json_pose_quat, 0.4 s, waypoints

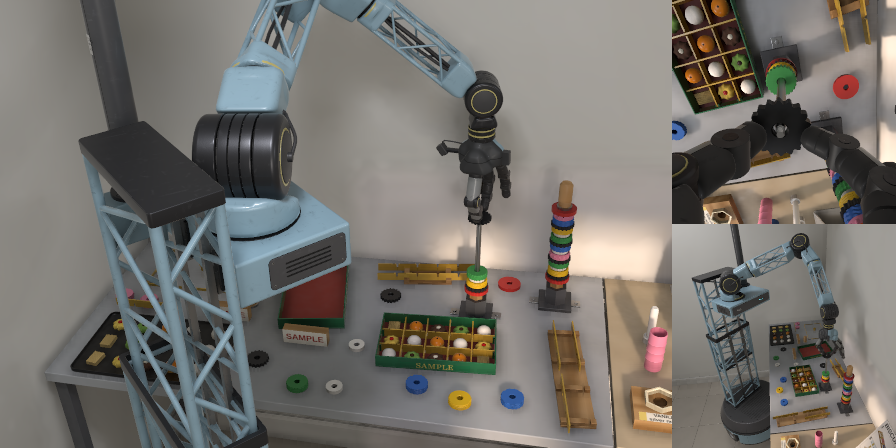R 703 155 1067, 2 -2 -100, 87 49 1, 27, tips 0 -26 176, 30 94 176, 0 24 178, -30 95 176. Base. Camera -409 -1048 2009, 44 74 -51, 84 -54 -6
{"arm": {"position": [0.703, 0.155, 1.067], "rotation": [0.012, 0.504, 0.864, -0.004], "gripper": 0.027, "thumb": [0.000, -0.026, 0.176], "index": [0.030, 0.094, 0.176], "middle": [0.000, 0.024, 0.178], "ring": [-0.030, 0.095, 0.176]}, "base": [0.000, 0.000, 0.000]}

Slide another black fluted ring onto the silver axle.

{"arm": {"position": [0.698, 0.166, 0.975], "rotation": [0.204, 0.492, 0.839, -0.113], "gripper": 0.012, "thumb": [0.000, -0.017, 0.173], "middle": [0.000, 0.011, 0.174]}}
